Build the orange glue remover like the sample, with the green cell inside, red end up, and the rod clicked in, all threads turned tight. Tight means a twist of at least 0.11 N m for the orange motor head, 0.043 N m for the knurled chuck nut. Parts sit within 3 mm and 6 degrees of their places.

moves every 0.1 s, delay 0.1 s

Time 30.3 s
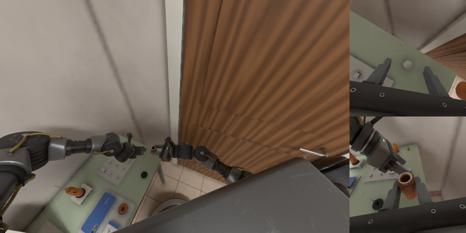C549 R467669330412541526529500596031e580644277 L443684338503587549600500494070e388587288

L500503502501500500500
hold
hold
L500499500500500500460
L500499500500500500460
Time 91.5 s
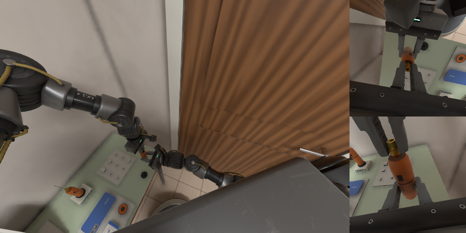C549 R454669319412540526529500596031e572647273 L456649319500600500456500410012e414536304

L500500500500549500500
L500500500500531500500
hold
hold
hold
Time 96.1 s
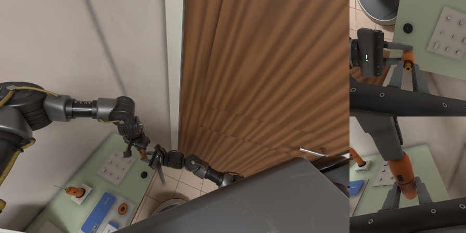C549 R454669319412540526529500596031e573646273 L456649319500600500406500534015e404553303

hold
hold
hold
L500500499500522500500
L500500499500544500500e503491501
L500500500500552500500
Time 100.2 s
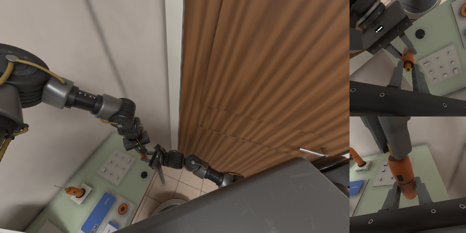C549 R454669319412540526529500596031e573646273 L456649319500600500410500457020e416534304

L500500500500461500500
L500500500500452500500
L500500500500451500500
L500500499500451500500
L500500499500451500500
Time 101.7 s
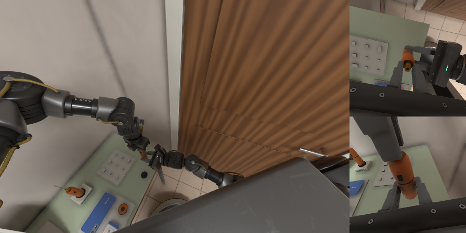C549 R454669319412540526529500596031e573646273 L456649319500600500593500463020e407547304

L500500500
L500500500500500500480
hold
hold
hold
hold
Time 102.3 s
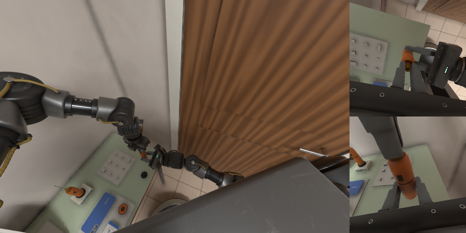C549 R454669319412540526529500596031e573646273 L456649319500600500594500465012e406548303

hold
L500500500500522500500
L500500500500544500500
L500500500500552501500
L500500500500553501500e509488502
L500500500500554500500
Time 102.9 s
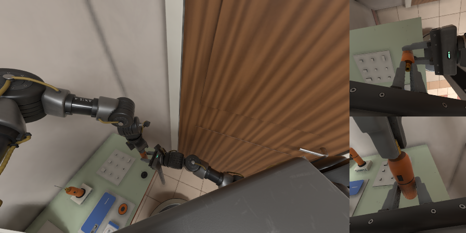C549 R454669319412540526529500596031e573646273 L456649319500600500556500417012e409544304

L500500500500553500500
L500500499500553500500
L500500500500553500500
L500500500500553500500e508487500
L500500500500549500500
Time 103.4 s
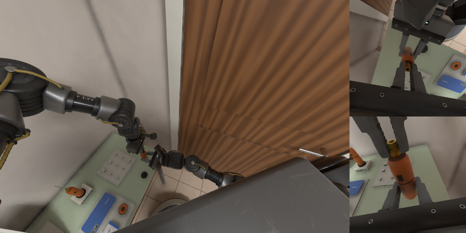C549 R454669319412541526529500596031e573647273 L456650319500600500462500407011e413539304

L500499500500532500500
hold
L500500499501503500500
hold
hold
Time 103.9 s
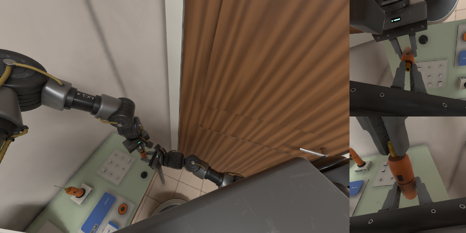C549 R454669319412540527529500596031e573647273 L456649319500600501431500428012e414537304

L501500500500517500500
L501500500500531500500
L500500500500523500500
R500500500500499500500
hold
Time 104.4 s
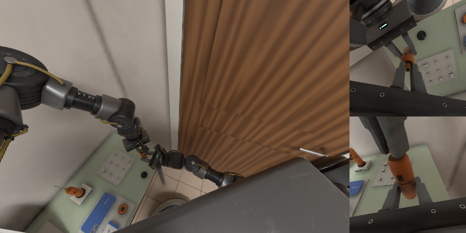C549 R454669319412540526529500596031e572646273 L456649319500600501413501451012e415535304

hold
L500500500500500500513
R500499499
hold
hold
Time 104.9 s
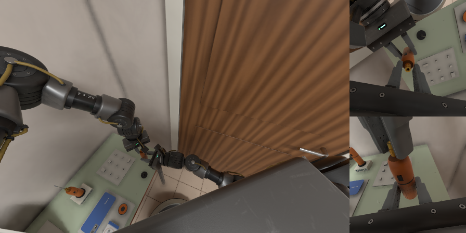C549 R454669319412541526528500596031e573646273 L456649319500600501413501451025e415535304

L500497500
L499487500
L497478500501496500539
L488482499505481499500
L478492499509466497500e463503489
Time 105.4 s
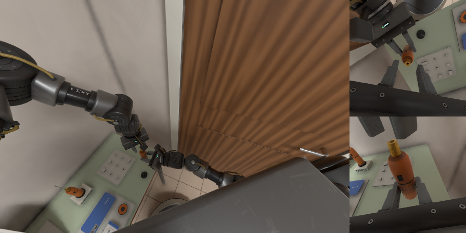C549 R454669319412540526528500596031e572646273 L454642319500600504419503442053e411530302

R499500500 L472503499511458495500e456515488
L472511498511457493500
L479514494509456490500
L488515488508456488500
L495515481506456487500
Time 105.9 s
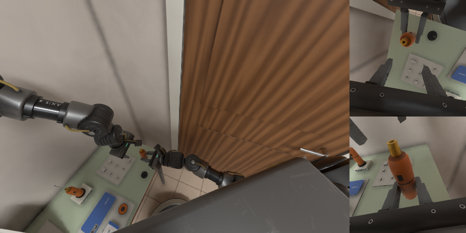C549 R454668319412541526528500596031e573646273 L443647316504597524487524404064e392541296

R501499501 L500515476505458485500e480533492
R501500507 L505516473503458483500e482538492
R501500514 L509517470501458482500
R502500516 L512517468500459481500
R503500513 L515518469500461481500
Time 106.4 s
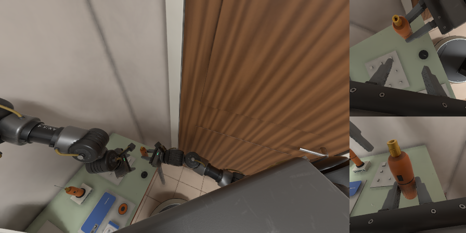C549 R455668323412541526528500596031e573646276 L445655303510594534558522422064e385555293

R502499507 L515522472499464481500
R500499502 L514525478498469483500
L509526491499480490500e495536488
L505523503e495526489
L503514506e495515492
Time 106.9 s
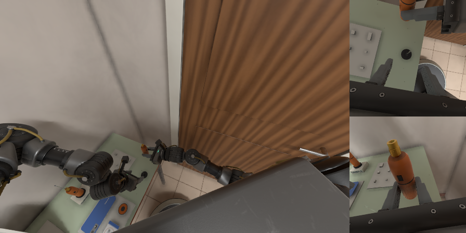C549 R455669326412541526528500596031e573645279 L451668293516591539593500463064e384577289

Le497505497
hold
hold
hold
hold
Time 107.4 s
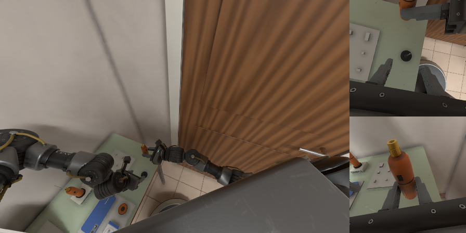C549 R455669326412541526528500596031e572645279 L452670294516591539593500462064e383581287

L501508504
L502517507
L502522509500500499500
L502522509
L503519508
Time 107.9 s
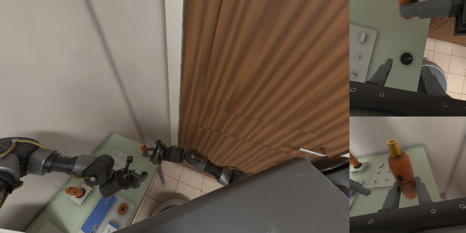C549 R455669326412541526528500596031e572645278 L452678297516591539593500462064e381586283

L503516507
L504515506
L503513505
L502507503
L500502501
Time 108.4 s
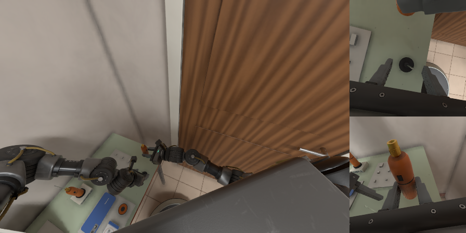C549 R455669326412541526528500596031e572645278 L454686301516591539593500462064e382593280

Le502498503
hold
hold
L500500500500500500460
L500500500500500500460
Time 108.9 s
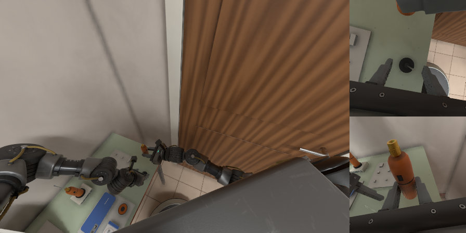C549 R455668326412541526528500596031e572645278 L454686301516591539593500462064e382592281

L500500499500500500460
L501500500500500500460
L500500500500500500469
hold
hold
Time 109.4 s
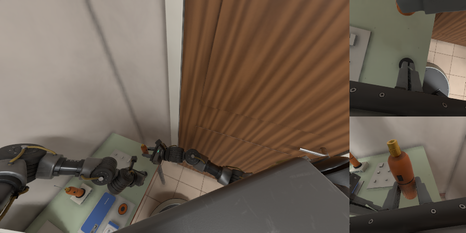C549 R455668326412541526528500596031e572645279 L454686301516591539593500462001e382592281

hold
R501500500 L500498500
R507499503 L501488500
R514501507500499500500 L501477501
R520511508 L503468507
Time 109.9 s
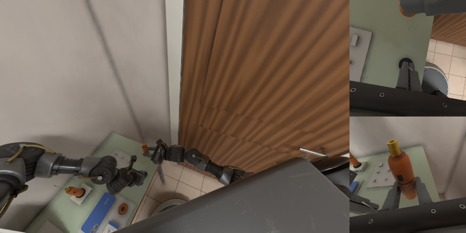C549 R457668327412541526528500596031e574645279 L454682301517590539593499462001e383591282

R523523507500499500500 L506462515500499500500
R519530504e509499495 L511461528
R513532503500499500500 L515463538500498501500
R505528501e500499502 L518464541e531458529
R502522501e500498507 L520464541500498501500
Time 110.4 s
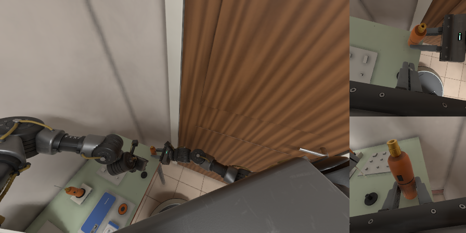C549 R466683330412540524526500597031e579644280 L460661316515590540593500464001e393570296

R500515500e500499505 L520467537500497500500
R500509499e499500502 L519474531500497500500
R500505499e500499503 L512492518
R500503499e501498504 L505510507
Re501499503 L500513501
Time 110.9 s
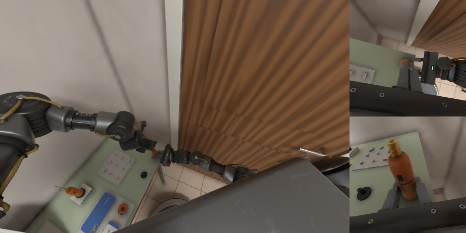C549 R466688329412541524526500597031e579643281 L467652329514591540595500467001e402560302

L499505500
hold
hold
L501503498
L501505498
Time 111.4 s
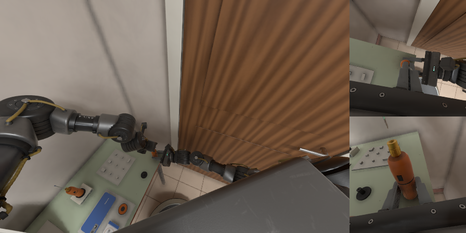C549 R466688330412540524526500597031e579643282 L468654330514590541595500467001e402563302

L500506499
L500505500
L500505500
L500504500
L500504499
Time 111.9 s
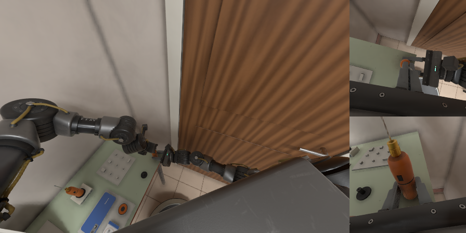C549 R466688330412540524526500597031e579643282 L468657329514590541595500467001e403565302

L500504499
L500505500
L500506500
L500506500
L500507500
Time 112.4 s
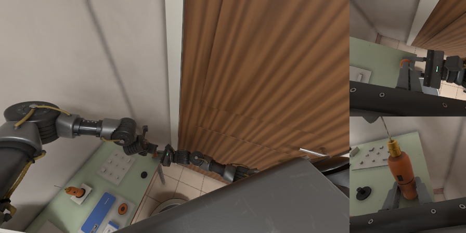C549 R466688330412540524526500597031e579643282 L468660329514590541595500467001e402567301

L500508500
L500508500
L500508500
L500509500499500500500
L500510500
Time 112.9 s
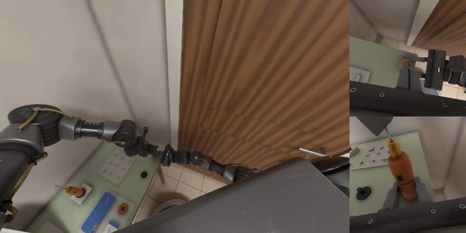C549 R466689330412540524526500596031e579643283 L468662330514590541595500468001e402570301

L500511500
hold
hold
hold
L499506499
L499503499
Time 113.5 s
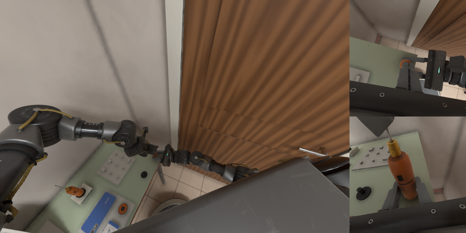C549 R466688330412540524526500596031e579643283 L468662330514590542595500468001e402570301

L500499499
L500497499
L500496499
hold
hold
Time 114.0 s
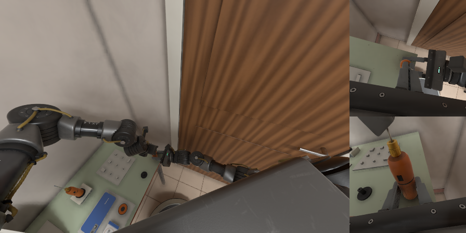C549 R466688329411540524526500597031e580643282 L468662329514590540595500468001e402570301

hold
L500498499500500500529
hold
L500498499
hold
hold
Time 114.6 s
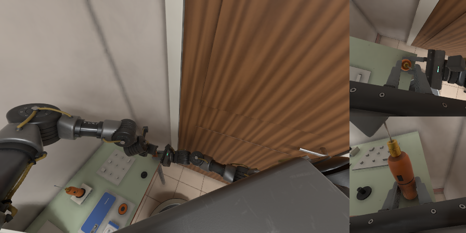C549 R466688329412541524526500597031e579643282 L468661329514590541595500467030e402569301

hold
R500501501500500500529
hold
hold
hold
hold
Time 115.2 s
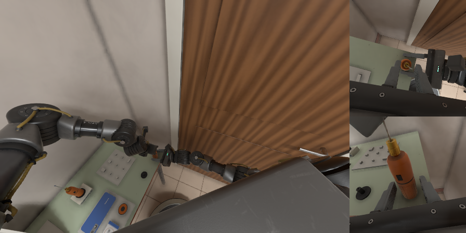C549 R466689330412540524526500597060e579643282 L468661329514590540595500468030e402569301

hold
R505496498 L499494497
R515490495 L497483493
R526485493 L496471489
R533480491 L496463485e499466502
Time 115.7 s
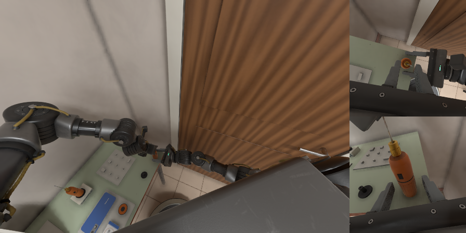C549 R469687329412541524526500597060e583643281 L468658327514590540595500467030e402567301

R536478489 L495459483
R537478489 L494458483
R533480491 L494463484
R527483493 L495469487
R518489494 L497479492
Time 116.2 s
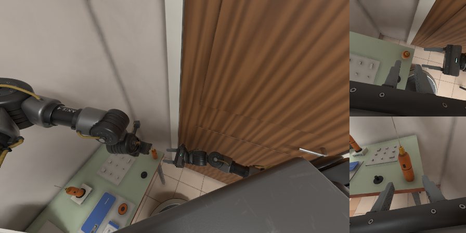C549 R487676324412541524526500596060e603636278 L464637319514590541595500468030e400548301

R508495498 L499491496
R502499500
hold
hold
hold
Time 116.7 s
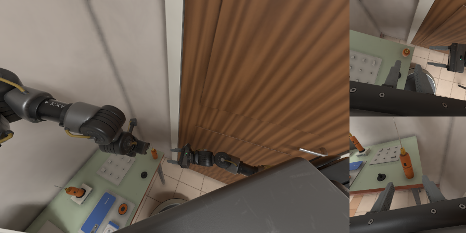C549 R492673322412541524526500597060e608634276 L464632317514590540595500468030e400543300

hold
hold
hold
hold
hold
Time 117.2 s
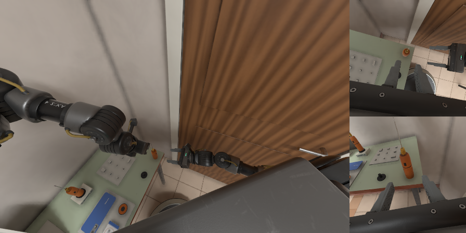C549 R492673322412541524526500597060e608634277 L464632317514590540595500468030e400543301

hold
hold
hold
hold
hold
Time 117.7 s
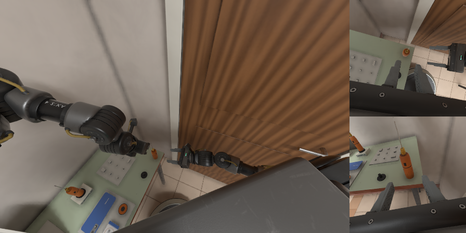C549 R492673322412541524526500597060e608634277 L464632317514590540595500468030e400543301

done
